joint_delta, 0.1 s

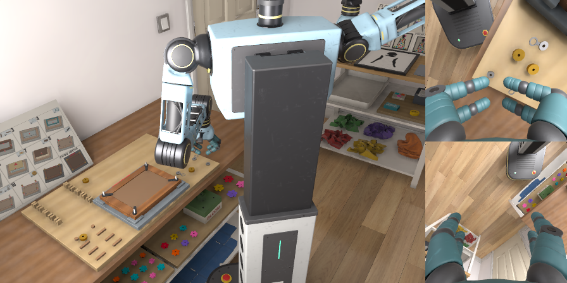R joints 20 115 -13 126 -66 83 118, 342 -370 424, 0 0 -100, 0 100 0, 112, tips 19 -66 131, 19 66 131, -19 66 131, -19 -66 131. L joints -19 13 -19 118 4 -95 -82, 293 171 75, 2 1 -100, 25 97 1, 18, tips 19 17 109, 19 -17 109, -19 -17 109, -19 17 109. Torso joints 830. Base. Camera -881 272 904, 83 -10 -55, -14 -99 -4

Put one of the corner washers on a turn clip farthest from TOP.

R502501498501501500500500t500500500i500500500m500500500r500500500 L564492459408511525454499t500500500i500500500m500499500r500501500 B500500500
